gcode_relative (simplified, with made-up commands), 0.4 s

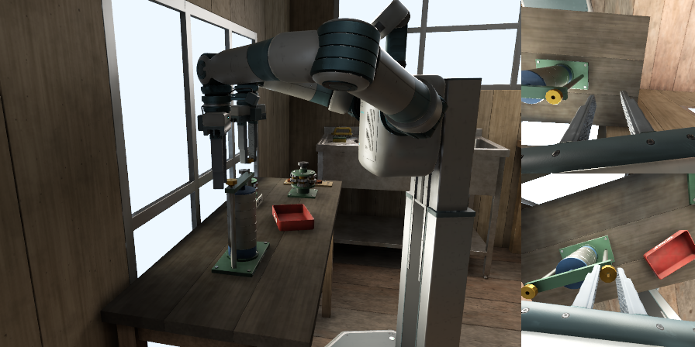R 508 26 1094, 0 -1 -100, -64 -77 1, 31. L 575 309 1095, 0 0 -100, 7 100 0, 48. Base. Camera 500 1207 1323, -2 -97 -23, -100 3 -1

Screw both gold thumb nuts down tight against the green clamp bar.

T1 G91 G1 X0.0 Y2.8 Z-6.0 A-0.1 B-0.1 C0.7 S20.8
T2 G91 G1 X-2.9 Y-19.6 Z2.3 A0.0 B0.0 C16.6 S47.5
